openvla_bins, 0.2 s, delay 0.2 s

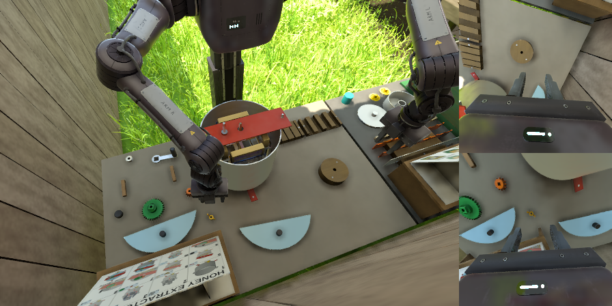R -59 158 792, 1 52 85, 100 -3 0, 58. L 500 -27 739, 2 52 85, 46 75 -47, 39. Base. Camera 945, -1 -53 -85

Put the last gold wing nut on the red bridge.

123 148 155 128 150 161 135 128 128 128 128 128 128 91 128 128 128
